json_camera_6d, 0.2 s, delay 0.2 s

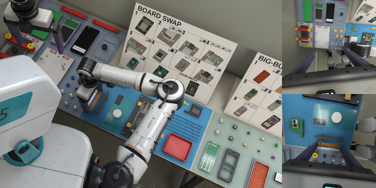R -199 23 1267, -7 43 90, -42 81 -42, 101. L -333 -162 1009, -7 43 90, 98 21 -2, 128. Base. Camera 2031, 7 -43 -90
{"right": {"position": [-0.199, 0.023, 1.267], "rotation": [0.904, 0.409, -0.128, -0.423, 0.805, -0.415], "gripper": 0.101}, "left": {"position": [-0.333, -0.162, 1.009], "rotation": [0.197, -0.880, 0.432, 0.978, 0.207, -0.024], "gripper": 0.128}, "base": [0.000, 0.000, 0.000]}

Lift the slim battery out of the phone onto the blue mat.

{"right": {"position": [-0.185, 0.011, 1.231], "rotation": [0.904, 0.409, -0.127, -0.423, 0.805, -0.416], "gripper": 0.079}, "left": {"position": [-0.333, -0.162, 1.009], "rotation": [0.197, -0.880, 0.432, 0.978, 0.207, -0.024], "gripper": 0.128}, "base": [0.000, 0.000, 0.000]}
